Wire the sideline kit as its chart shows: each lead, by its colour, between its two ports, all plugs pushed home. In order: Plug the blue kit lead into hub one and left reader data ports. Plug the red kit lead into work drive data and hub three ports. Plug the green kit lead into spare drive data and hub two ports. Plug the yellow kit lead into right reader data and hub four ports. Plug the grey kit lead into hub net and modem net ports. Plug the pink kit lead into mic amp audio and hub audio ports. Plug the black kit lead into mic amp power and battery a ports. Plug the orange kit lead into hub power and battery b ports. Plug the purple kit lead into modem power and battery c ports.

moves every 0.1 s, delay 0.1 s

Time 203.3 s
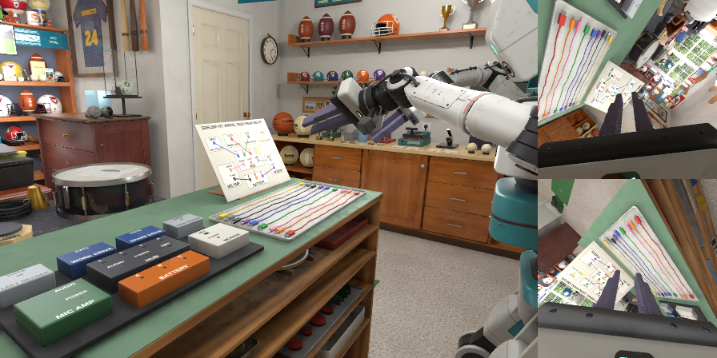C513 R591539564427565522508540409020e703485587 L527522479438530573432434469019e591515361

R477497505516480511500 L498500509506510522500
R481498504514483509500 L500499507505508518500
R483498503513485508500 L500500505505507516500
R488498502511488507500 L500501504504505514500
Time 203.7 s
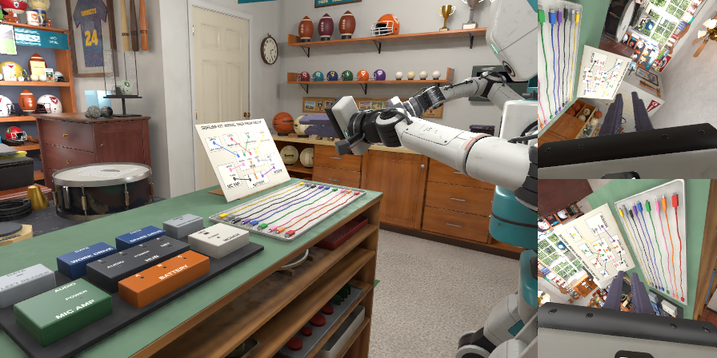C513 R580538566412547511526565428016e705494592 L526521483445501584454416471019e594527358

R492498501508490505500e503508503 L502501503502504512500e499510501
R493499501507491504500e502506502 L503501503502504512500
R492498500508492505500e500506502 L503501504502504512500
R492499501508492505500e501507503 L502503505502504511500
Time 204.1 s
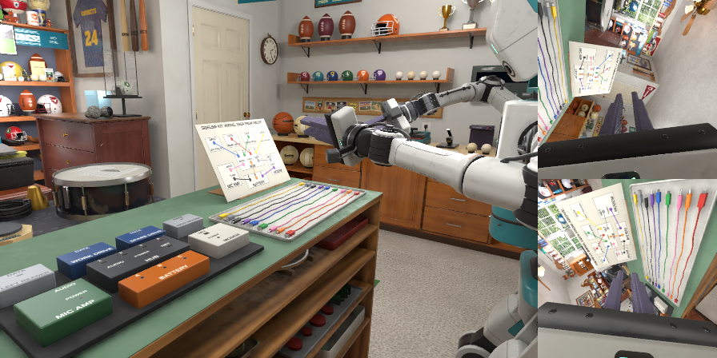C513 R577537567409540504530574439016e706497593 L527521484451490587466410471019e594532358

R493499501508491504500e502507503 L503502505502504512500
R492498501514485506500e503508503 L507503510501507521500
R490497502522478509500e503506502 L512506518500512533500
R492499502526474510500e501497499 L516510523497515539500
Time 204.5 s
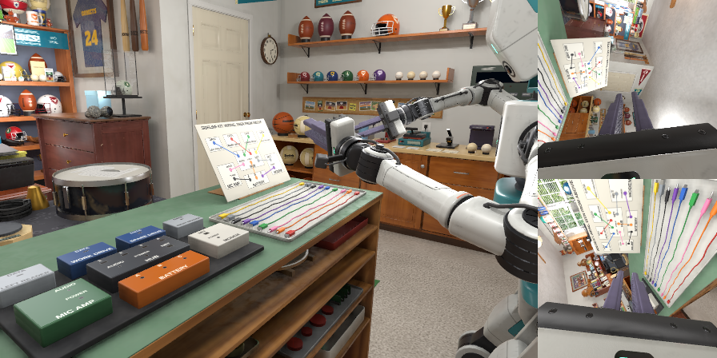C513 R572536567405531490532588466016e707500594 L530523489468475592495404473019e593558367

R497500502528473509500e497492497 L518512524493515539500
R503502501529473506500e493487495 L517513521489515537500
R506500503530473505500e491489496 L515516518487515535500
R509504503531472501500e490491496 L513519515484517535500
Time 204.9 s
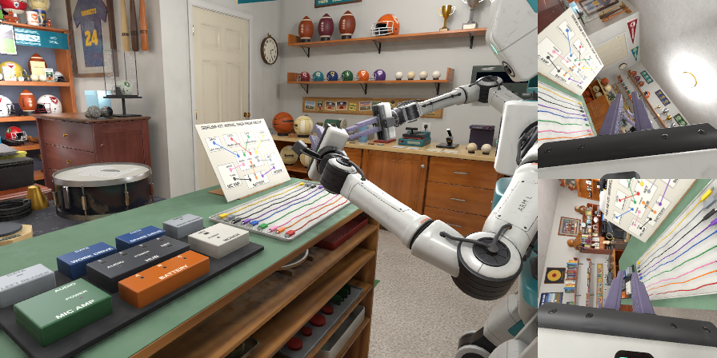C513 R573536568411530464524595519016e705496593 L537529499503482598544412483019e585565382

R512508503531473498500e487490495 L512522512481518536500
R514509504531474497500e486490495 L510523508480518535500
R517509505531474495500e484493496 L507523505479518532500
R518511508530475492500e483499498 L504521503477519531500
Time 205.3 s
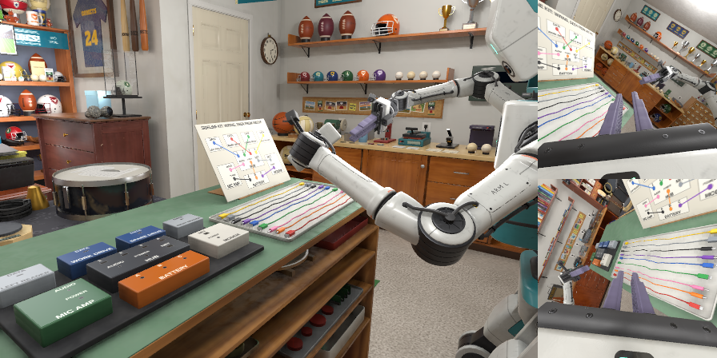C513 R579540570430553452509573567016e699492591 L541539503530520593579440488019e572555394

R519513511529476490500e481502499 L502520500476519531500
R520513513529476488500e477500497 L500517498475518529500
R522513516529475486500 L497515496474517528500
R522511518529475484500e470489487 L494513494473518528500
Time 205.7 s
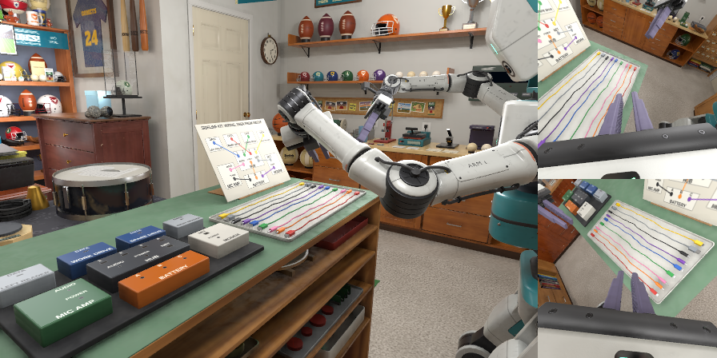C513 R587546576458582461487537592016e689491589 L540547502533566567594473480019e564538410

R521509519527476483500e469489485 L492512492471518527500
R520507520526477482500 L490509490470517526500
R520504521525477480500 L487506489470516526500e504448528
R519500522525477477500 L482502488469514526500e509441527
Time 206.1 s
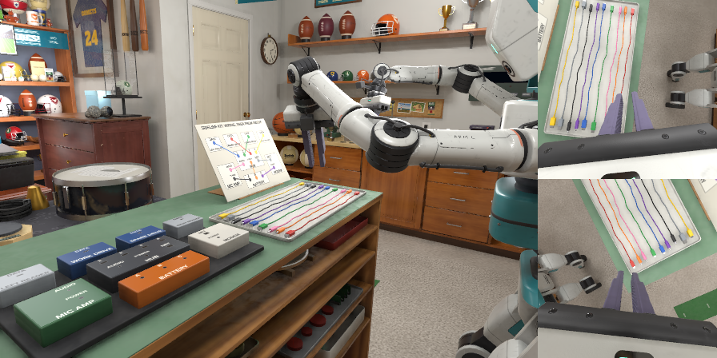C513 R595548584487598485463509593016e679488583 L537551499517594529593494464019e562525423

R518497524526477475500 L476498486468513526500e515445533
R516493523524478474500 L472492488467513527500e521452540
R513490522522480474500 L468485489467511528500e526459543
R509488518519484476500 L471480492472509524500e525471538
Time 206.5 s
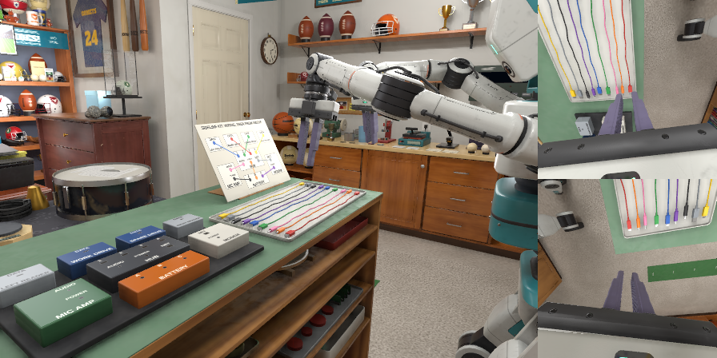C513 R603546596525593527432497574016e660484568 L524547493475593475582506443019e571498442

R506489513515488480500 L477482496479507518500e519485530
R502493507509493487500 L487490499488504511500
R500497503504497495500 L496497501
hold
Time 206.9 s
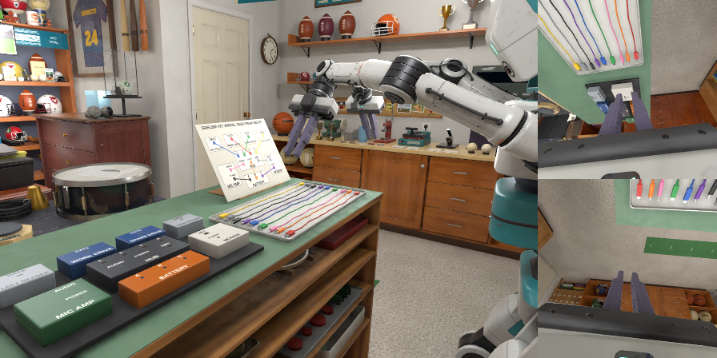C513 R604542600538581544424501565016e653485561 L518542491458581458577508437019e576494450

hold
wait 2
L500501500
L500502500
hold
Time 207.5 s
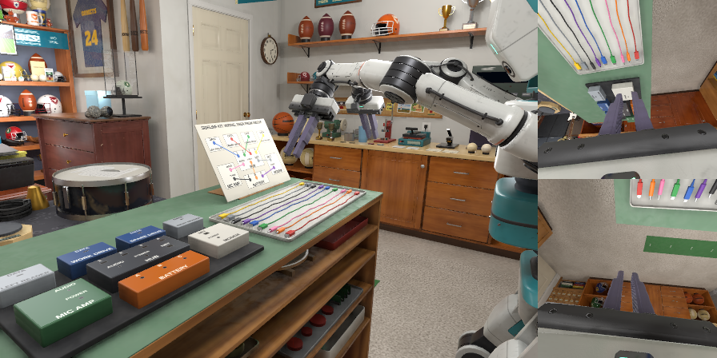C513 R604542600538581545424500565016e653485561 L518542491458581459577508437019e576494450

hold
hold
B503500502
B514500509
B530500519
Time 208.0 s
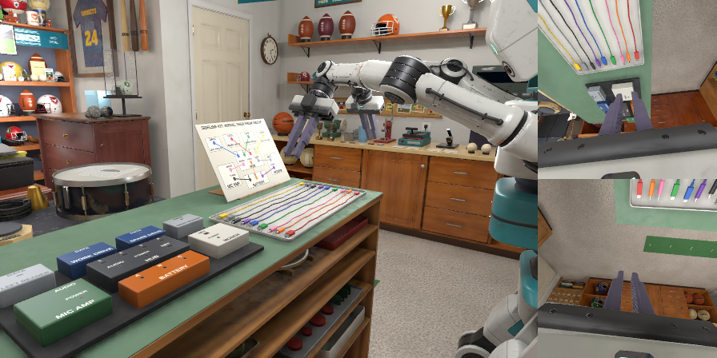C513 R604542600538581545424500564016e653485561 L518542491458581459577508437019e575494450

B542501526
B546501528
R499500499 L499501499 B540501525
B525501517
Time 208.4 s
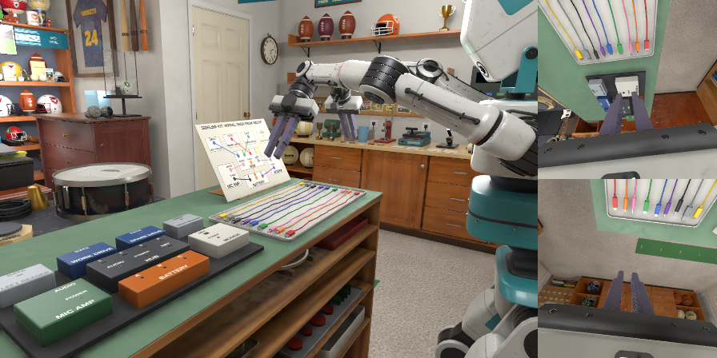C513 R581543602535581547419500559016e633485567 L502543488461581456581508442019e563494451

R503499499 L502498500
hold
hold
R499500501
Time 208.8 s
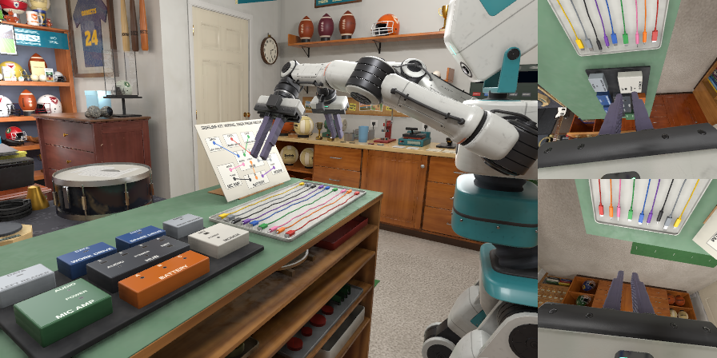C513 R571542602534581548418500557016e624485569 L496542486462581455583508445019e558494451

hold
hold
hold
hold
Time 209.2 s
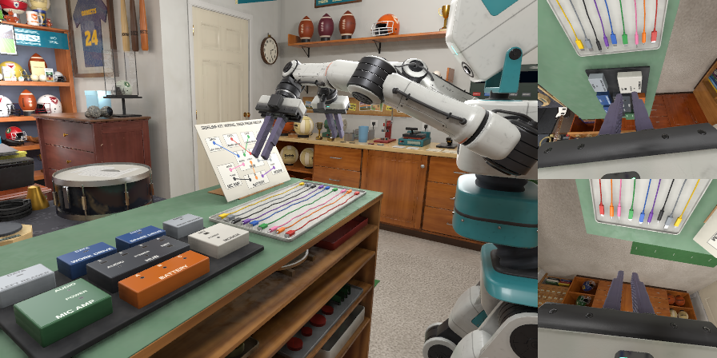C513 R572542602533581548418500557016e624485569 L497542486462581455583508445019e558494451

hold
R496517499 L498517504
R492535498501500501500 L497534509501500501500
R487549498e490525507 L495548513
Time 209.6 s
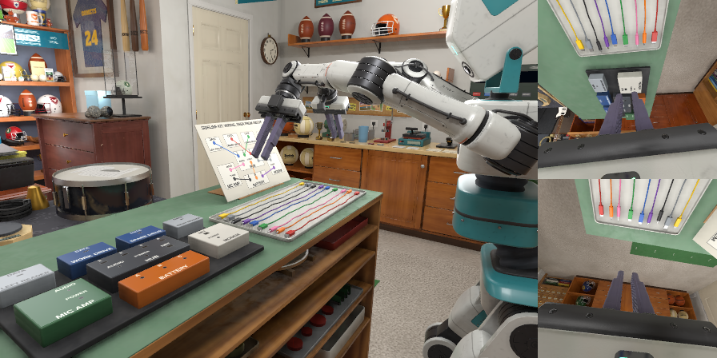C513 R571545602533581548418500557016e623486569 L496545487462581455583508445019e558495451

R486554497501500501500e486531506 L495554515501500501500
R486557497501500502500e486535506 L495556516501500502500
R486556497e487536503 L495555515
R488550497 L495549513501500501500
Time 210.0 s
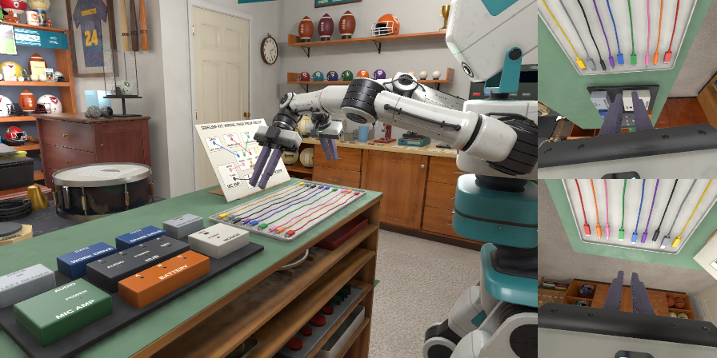C513 R565567601532581550418498557016e618499571 L494567493461581456583510445019e556507457

R490541497501499501500 L496540511501500501500
R494523499 L498522506
R498507500 L500507502
R500500500500500501500
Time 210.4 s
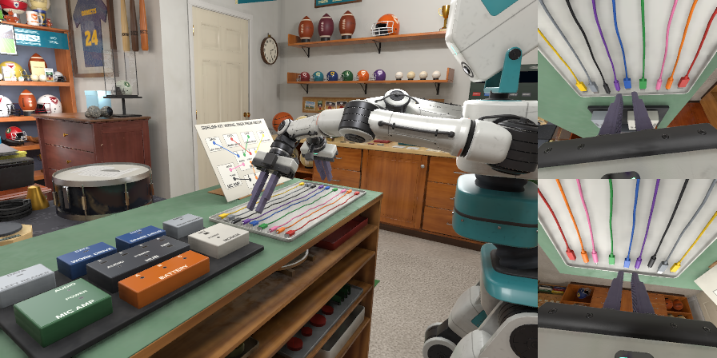C513 R561585600531580551417497556016e613511569 L492584497460580456583511446019e556517463

hold
hold
hold
hold
L500499500
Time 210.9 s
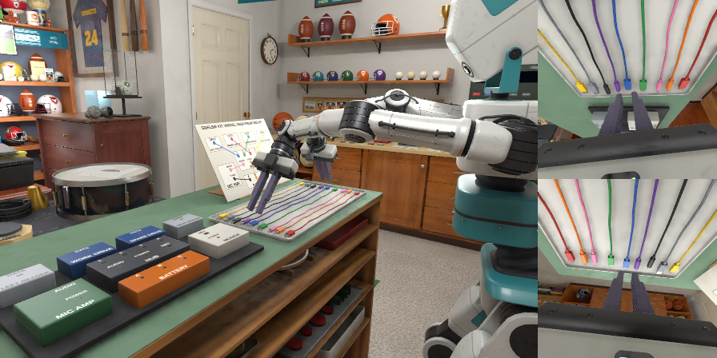C513 R561585600531581551417496556016e613510570 L493584497460580456583512445019e556517462

L500498500
hold
hold
hold
R501506499500501500500 L500507500
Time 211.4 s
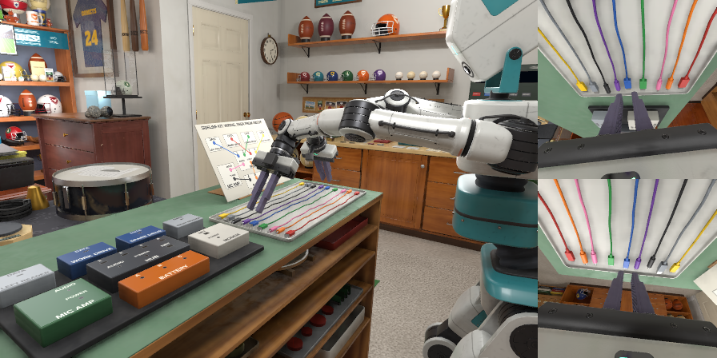C513 R561585600531581551417496556016e613510570 L493584497460580456583512445019e556517462

R502512497499502500500 L501513500
R502514497499502500500 L501514500
R501512499 L500512500500500501500
R501511500e500509503 L500511500
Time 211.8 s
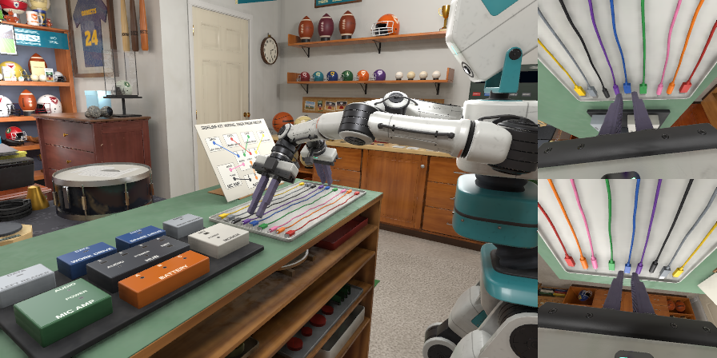C513 R562589599532581549419497558016e613512570 L493588497460580456583512445019e556519462

R500509500e499510503 L500509501
R500507500e500508503 L500507501
R500506500e500506502 L500506500
Re499504501 L500507500
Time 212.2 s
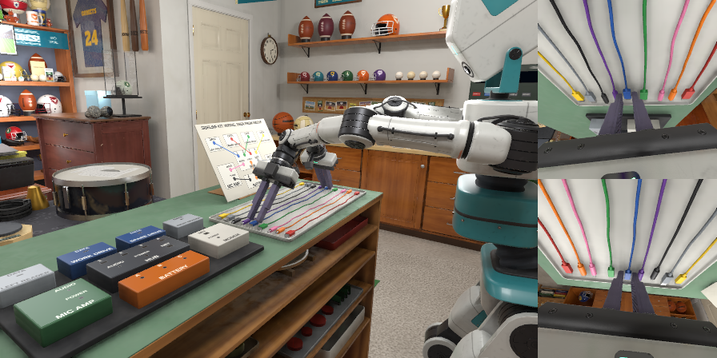C513 R562593599532581549419497558016e612516571 L493591497459580456583513446019e556521463

R499503500
R499503500500500500500
hold
hold
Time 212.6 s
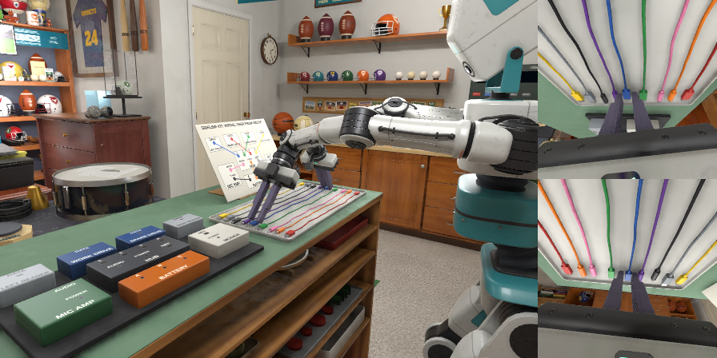C513 R562593599532581549419496558016e612517571 L493591497458580456583513446019e556521463

R499503500500500500483 L499506501500500498481
hold
hold
hold
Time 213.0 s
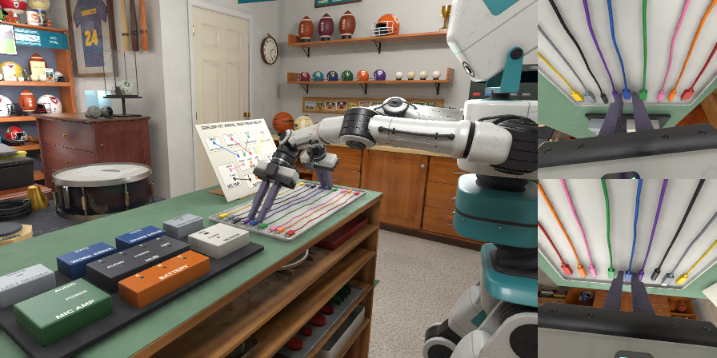C513 R562593599532581550419496558012e612517571 L493592498459580456583513446019e556522464

hold
hold
hold
hold
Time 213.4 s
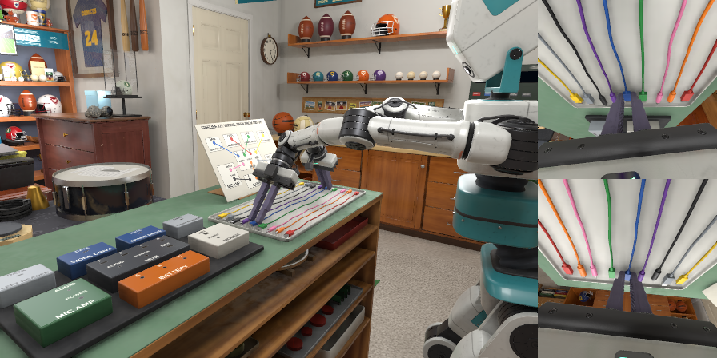C513 R562593599532581550419496559011e612517571 L493592498460580456583512446015e556522464

hold
R499493500498500501500 L500494500501501499500
R499482499496500503500 L501486502503501498500
R503470498494504505500 L504477505505500497500
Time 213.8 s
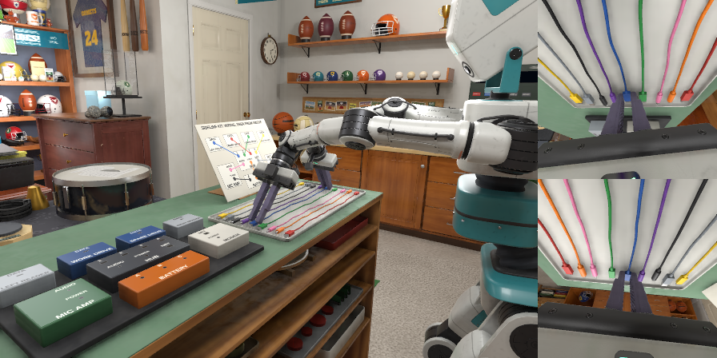C513 R562592599532581549419496559011e613516572 L493592498460581456583512445015e556521463

R508465497492508506500 L510473509507499495500
R513463499490513508500 L515471515509499493500
R517461499489517510500 L520470521511498492500
R520460499489519511500 L524469525512497491500
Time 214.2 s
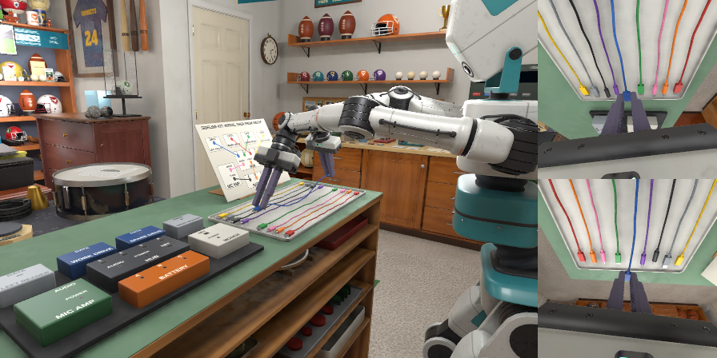C513 R565578598528589536426496568011e620506579 L497581502466587465584512447015e555514459

R521461498490520511500 L526469526513497490500
R520465498492521511500 L526469527513498491500
R519470499494521510500 L525469527513498491500
R518477499495522508500 L527472528513497491500
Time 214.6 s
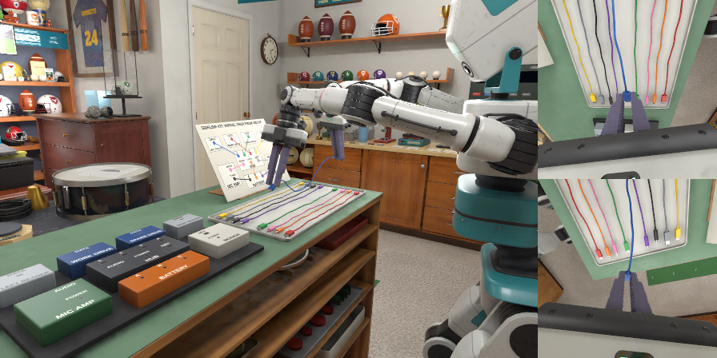C513 R574561597519597515450496587011e636496591 L507567513479596482587510452015e556507459

R517484499496523507500 L528475529513496492500
R516488499498524506500e528492510 L530479531512495493500
R516489499499524506500 L531481532511494493500
R515489499499524507500 L532484533510493494500
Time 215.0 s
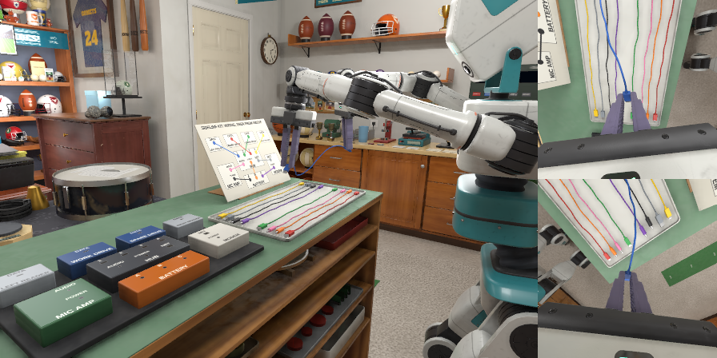C513 R581553597510599505483497599011e649493597 L519556526490600500591509459015e558503460

R516489500500524507500 L532486534510493495500
R516489499500524506500 L533487534510493495500
R516489499501524506500 L532486533511492495500
R516489499502524506500 L532486534511492495500
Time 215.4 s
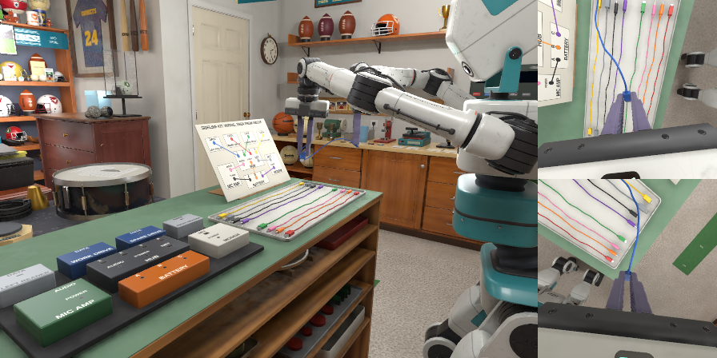C513 R588548597501600502520498598011e662491601 L533549541497599514595507471015e561501463

R515489499502524506500 L532486533511493496500
R514490500502521505500e521495500 L529488529509494497500
R511492500502517504500 L523490523508495497500
R506495499501510502500 L513495514505497498500
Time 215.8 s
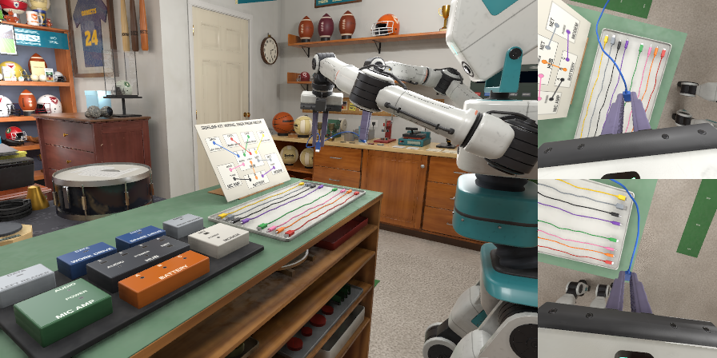C513 R595543597492599507555499584011e675489603 L548543557501595530598505483015e563499465

hold
R500500500500500499500
hold
L500500500
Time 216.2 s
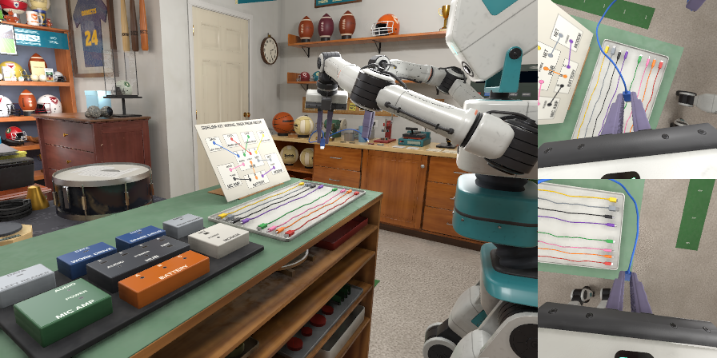C513 R596542597492599508559498580011e675489603 L549542559501594533599504485015e563499465

hold
hold
B500500502
B500500507
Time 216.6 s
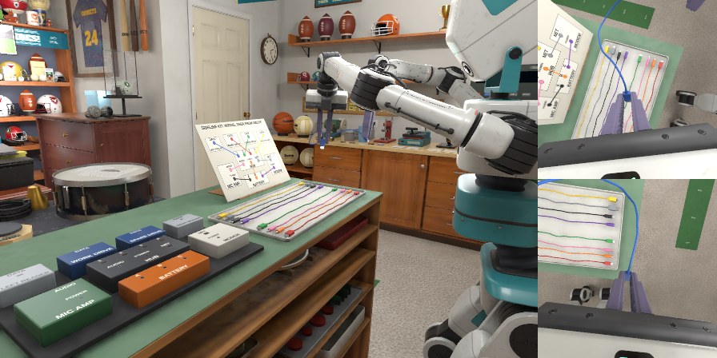C513 R596542597492599508559498580011e675489603 L550542559501594533599504485015e563499465

B500500515
B500500524
R499500499 L499500499 B500500532
B500500540
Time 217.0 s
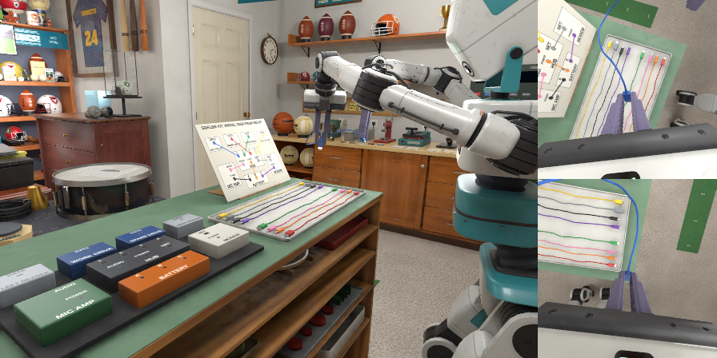C513 R591542594492599507556499583011e669489603 L546542554500594533599504489015e563499461

L500500499 B500500547
L500500499 B500500553
B500500559
R499500499 B500500565
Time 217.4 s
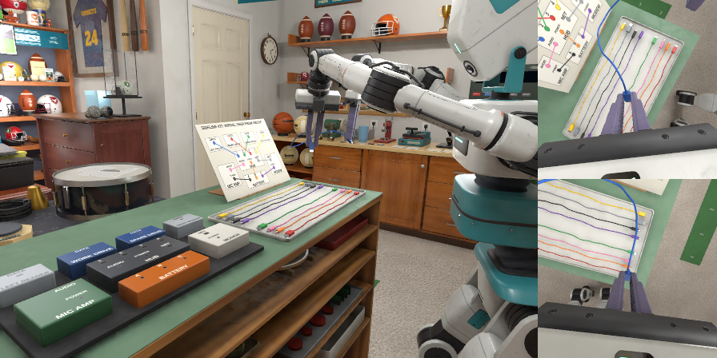C513 R573543581491599506542498591011e646489602 L535542534494594533600504505015e567499443

B500500570
L500500499 B500500574
B500500577
R500499500500500501500 B500500580
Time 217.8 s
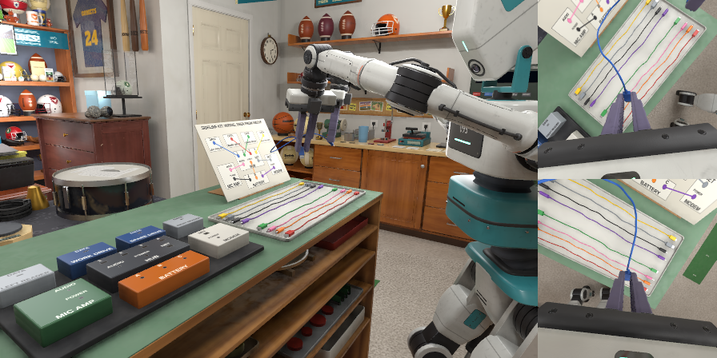C513 R555543562490599504524498597011e625489597 L526542509488594531597504524015e574499427

B500500581
B500500582
B500500582
B500500582
